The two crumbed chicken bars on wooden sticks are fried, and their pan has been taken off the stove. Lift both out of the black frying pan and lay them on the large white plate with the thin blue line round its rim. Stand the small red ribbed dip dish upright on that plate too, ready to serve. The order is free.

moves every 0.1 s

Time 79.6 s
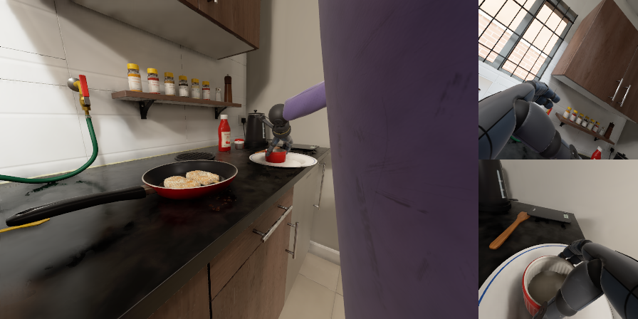C513 R540534426474589537582500558083t518493605i526592606m507592606e579471341 L460445267532514594587535465083t517511604i526408607m507408607e410492199

R501498498t501525503
R500497498
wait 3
Rt502524503i500477502m500488502
R501499498t501511502i500489502m500494501
R501501498t501500500i500501500m500501500
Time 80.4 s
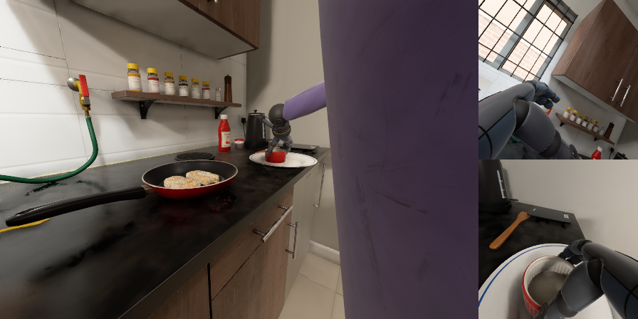C513 R540534426474589537582500558083t517492605i526592606m507592606e579471341 L460445267532514594587535465083t517511604i526408607m507408607e410492199

R501501498500499500500t500498500i500503499m500503499
R502499498t500497499i500505497m500505497
R503494496t499490495i500511492m500510493
R505487494t501484490i500514489m500510493
R506480491t500486491i500508495
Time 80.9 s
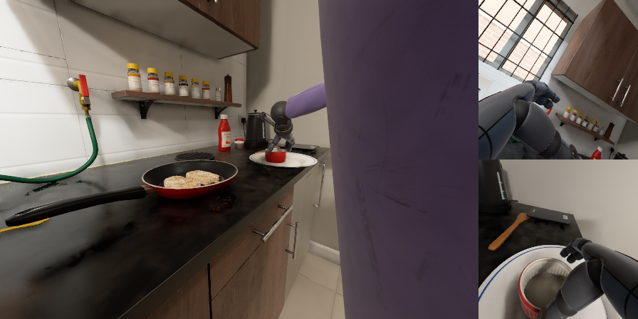C513 R541531424474589536581500558083t518478598i526605598m507605598e581472340 L460445267532514594587535465083t517511604i526408607m507408607e411492199

R506478490500501500500t500493495i500503498
R506480491t499499499
R504485493
R503491496
R501495498
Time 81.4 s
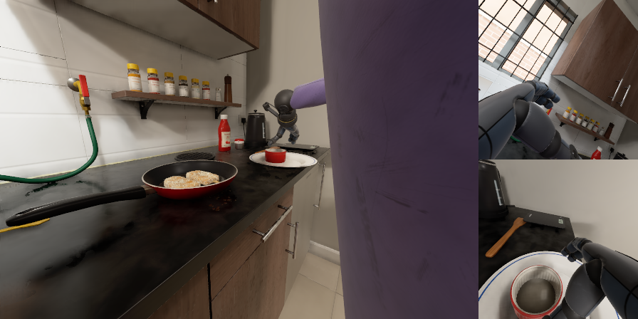C513 R543524421474589536582500558083t517475596i526606598m507606598e588473337 L460445267532514594587535465083t517511604i526408607m507408607e410492199

hold
hold
R491498490501499500500t500507505i500488508m500488508
R481498481501497500500t500512508
R472498473500496499500i500488507m500488507
R466498468500495499500i500487503m500487503
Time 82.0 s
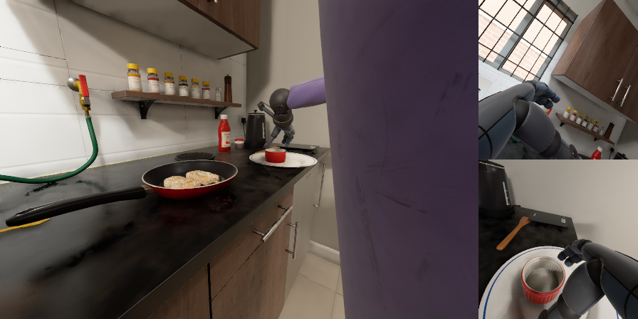C513 R536524414473589536579499561083t517485602i526595605m507595605e587473337 L460445267532514594587535465083t517511604i526408607m507408607e410492199

R462498466500494499500t500508503i500489501m500489501
R461498465500494499500i500494500m500494500
R461499464500494499500i500496500m500496500
R461499464500494499500t500503501e476488507
R461498464500494499500t500503501i500499500m500499500e473489507
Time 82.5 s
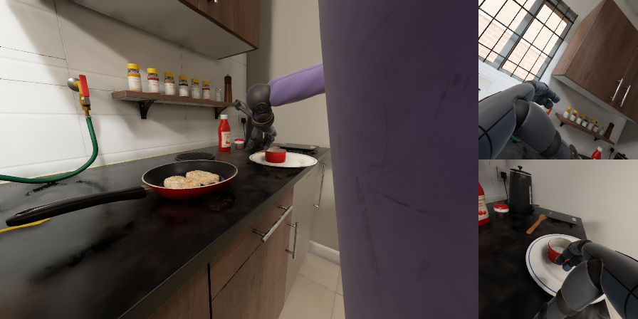C513 R515524396472590534572497569076t517492605i526584606m507584606e579467340 L460445267532514594587535465083t517511604i526408607m507408607e410492199

R461498465500494499500t500508502i500495500m500498500
R461498464500494500500t500504500i500499500m500499500
R461498464500494500500t500505501i500495500m500497500
R461498464500494499500t500500499i500501500m500501500
R461499465500495499500t500499499
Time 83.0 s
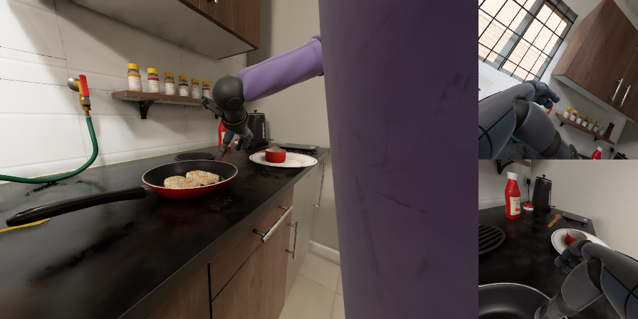C513 R493523377470590531564495577066t517499607i526581606m507581606e561460342 L460445267532514594587535465083t517511604i526408607m507408607e411492199

R462504468500495499500
R464509473500495499500
R474513485
R484514495
R494508499499499501500
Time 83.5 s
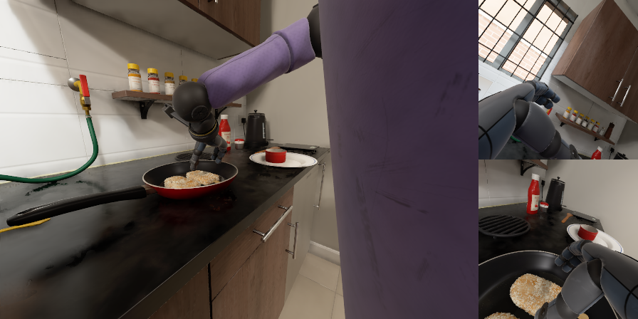C513 R477529367469591529560494580069t517497606i526583606m507583606e543459341 L461445267532514594587535465083t517511604i526408607m507408607e411492199

R499501499
R501498499500500500500
hold
R500500500
R498507504
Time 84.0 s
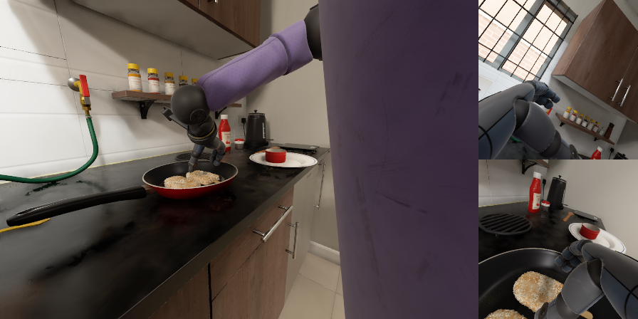C513 R477530367469591529559495580069t517497605i526583606m507583606e542459341 L461445267532514594587535465083t517511604i526408607m507408607e411492199

R496514508
R496514507501501500500
R496511502
R496509499
R497508497
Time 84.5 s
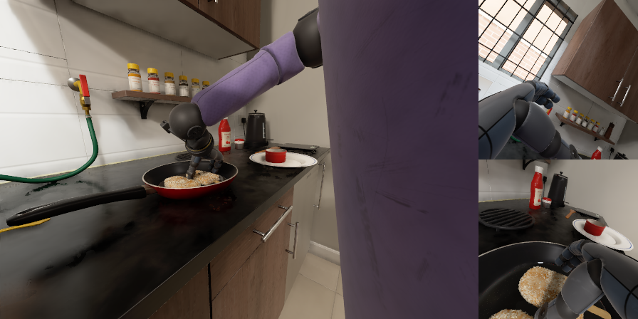C513 R474537369469590530560494580069t517497606i526583606m507583606e538463341 L461445267532514594587535465083t517511604i526408607m507408607e411492199

R498504497
hold
hold
hold
R501500499t498499500
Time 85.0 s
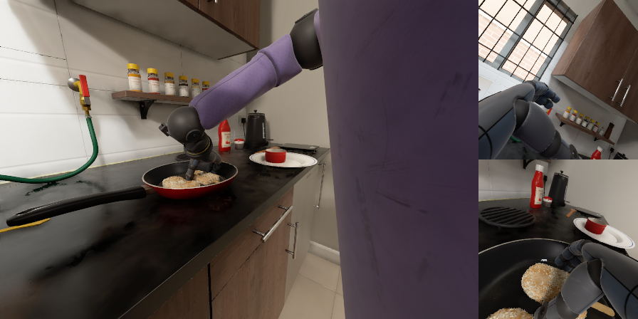C513 R474539369469590530560494580069t518498606i526583606m507583606e537463341 L461445267532514594587535465083t517511604i526408607m507408607e411492199

Rt499506500i500494500m500494500
Rt499512500i500488500m500488500
R501498498500499500500
Rt500503500i500498500m500499500
Rt500503500i500496500m500496500
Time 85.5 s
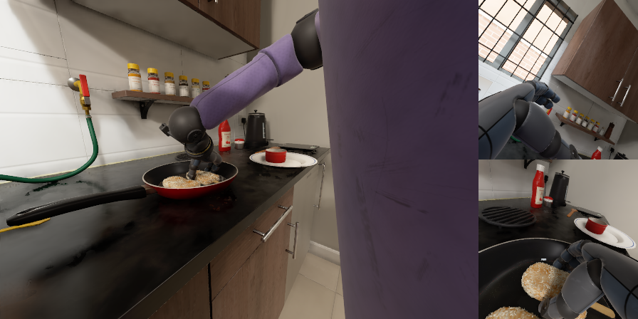C513 R474539369469590529559495580051t517507606i526573607m507573607e537463341 L461445267532514594587535465083t517511604i526408607m507408607e411492199

R500498499t500501500i500498500m500499500
Rt500506500i500494500m500496500
Rt500510500i500493499m500496500
Ri500492499
Rt500510499i500492499m500496499
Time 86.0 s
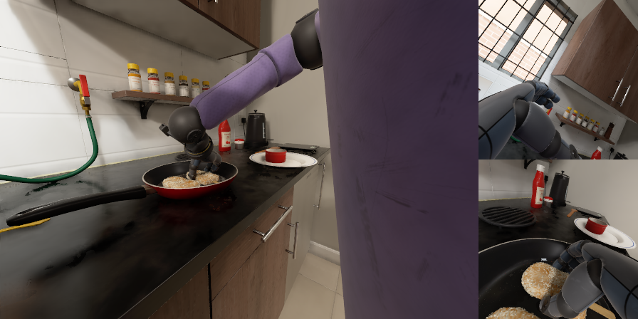C513 R474539369469590529559495580044t517511606i526570607m507570607e537463341 L461445267532514594587535465083t517511604i526408607m507408607e411492199

Rm500496500
Rt500506499
Rt500504500m500497500
R501498499t500503500i500496500
Rt500502500
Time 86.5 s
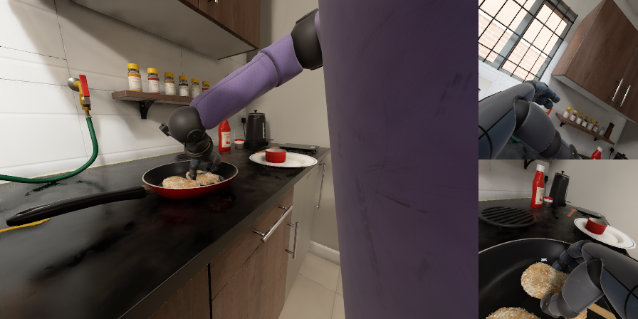C513 R474539369469590529559495580040t517512606i526568607m507568607e537463341 L461445267532514594587535465083t517511604i526408607m507408607e411492199

Ri500498500
R501499499t500502500
Rm500499500
hold
hold
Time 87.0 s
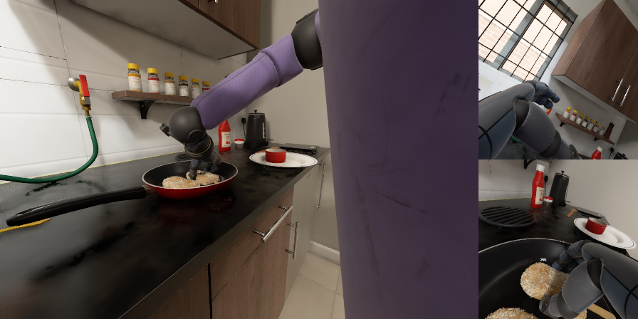C513 R474539369469590529559495580042t517510606i526568607m507568607e537463341 L461445267532514594587535465083t517511604i526408607m507408607e411492199

R500492499t499503500i500498500
R500484499
R502472500
R504461501499502500500t500503500
R516463507498504500500
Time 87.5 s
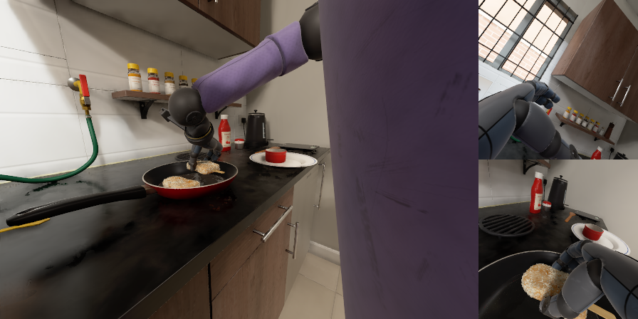C513 R475528370469591529560495580043t517509606i526568607m507568607e541458341 L461445267532514594587535465083t517511604i526408607m507408607e411492199

R533473515499505501500e535496503
R545485521499506501500i500499499e544504504
R548493523498506500500e543508502
R548497522498506500500e542511500
R548498522499506500500
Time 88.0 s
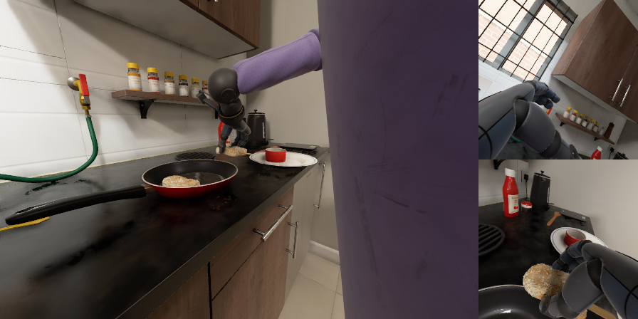C513 R497521380471591528568499573043t517509606i526568607m507568607e564459342 L460444267532514594587535465083t517511604i526408607m507408607e411491199

R549497522499506501500
R549499522498506500500
R549498522499506500500
R549497522499506500500
R549497522499506501500
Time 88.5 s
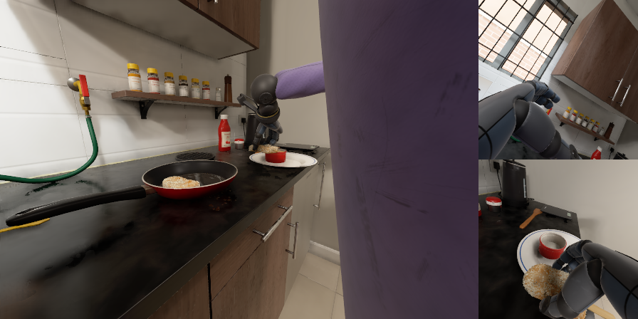C513 R523521393473592529576502565043t517509606i526568607m507568607e587471337 L460445267532514594587535465083t517511604i526408607m507408607e411492199

R548498522499506501500
R545505520498505500500
R540514517498505500500
R528519512499505500500
R514521505500504500500
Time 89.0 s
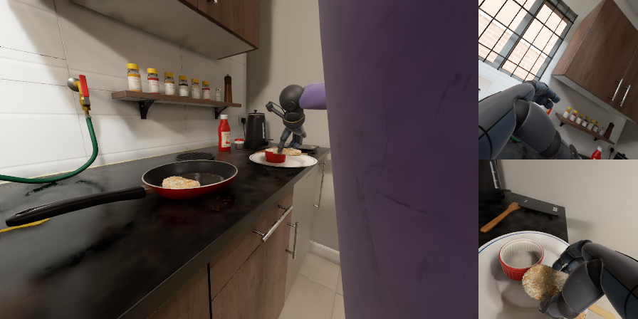C513 R544527404474593528582505558043t517509606i526568607m507568607e597483332 L460445267532514594587535465083t517511604i526408607m507408607e410492199

R504515500i500498500
hold
hold
hold
hold
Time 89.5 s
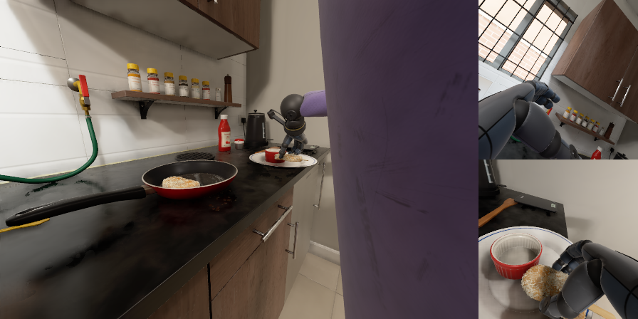C513 R545532404475592529583505556043t517509606i526568607m507568607e597483332 L460445267532514594587535465083t517511604i526408607m507408607e410492199

hold
hold
hold
hold
R500503498
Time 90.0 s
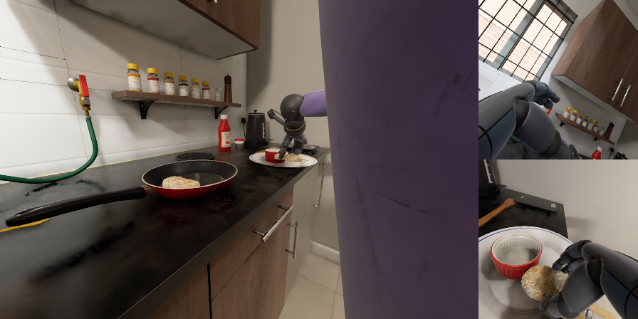C513 R545532404475592529583505556043t517509606i526568607m507568607e597483332 L460445267532514594587535465083t517511604i526408607m507408607e410492199

R500509498
R500510498
R500507498
R500503498
hold
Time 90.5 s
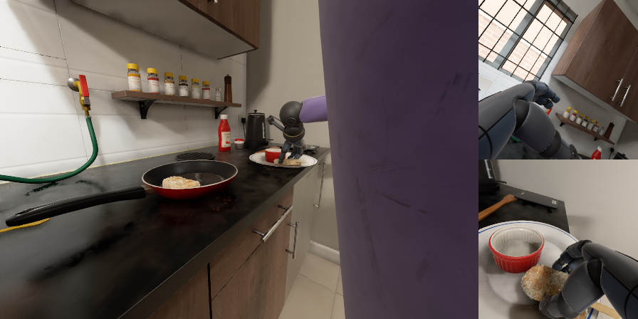C513 R545537404475592529583505556043t517509606i526568607m507568607e596483332 L460445267532514594587535465083t517511604i526408607m507408607e410492199

hold
hold
hold
Rt500501500i500501500m500501500
Rt500495500i500507500m500507500
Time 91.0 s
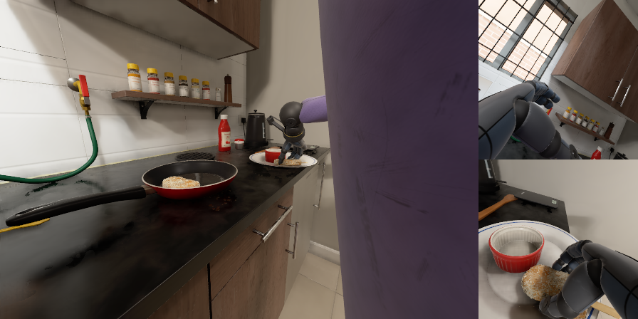C513 R545537404475592528583505556043t517509606i526568607m507568607e596483332 L460445267532514594587535465083t517511604i526408607m507408607e410492199

Rt500490500i500513500m500513500
R501496498500499500500t500489500i500513500m500513500
R503488496m500509499
R504479492
R500472485500498500500e507507495
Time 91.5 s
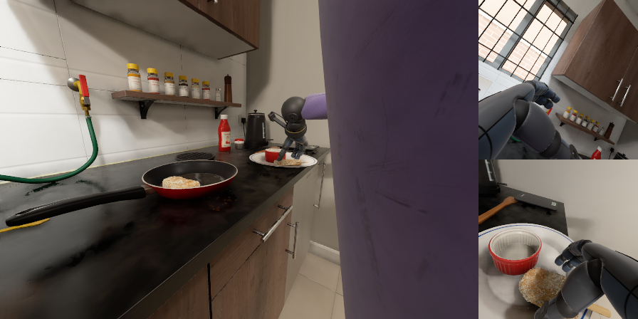C513 R546532402474592528582505557070t517497606i526583607m507583607e599485331 L460445267532514594587535465083t517511604i526408607m507408607e410492199

R492469479501496499500e506501496
R477477474502495499500e497493503
R463488472502495500500
R457495472501495500500
R456498472501494499500
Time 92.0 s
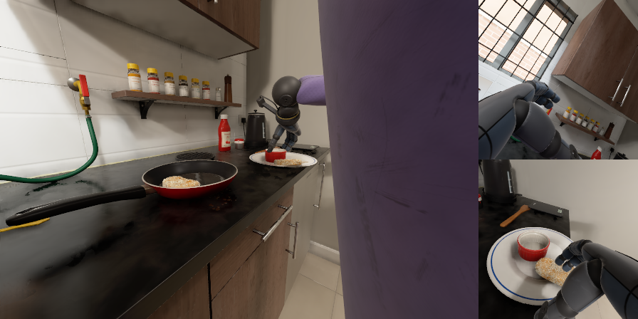C513 R532523390473592528577503564071t517497606i526583607m507583607e596481333 L460445267532514594587535465083t517511604i526408607m507408607e410492199

R456499472502494499500
R456498472502494500500
R456499472501494500500
R456499472501494500500
R456499472501495500500
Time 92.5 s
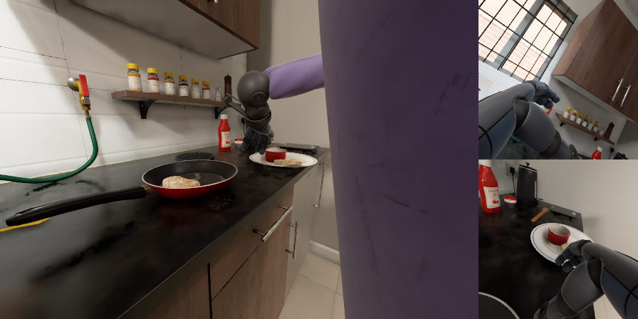C513 R510523376472592529570500571071t517497606i526583607m507583607e576464340 L460445267532514594587535465083t517511604i526408607m507408607e411492199

R456498472501495500500
R456498472501494500500
R456498471501494500500
R456499472502494500500e451493498
R457500473502494500500e453497496
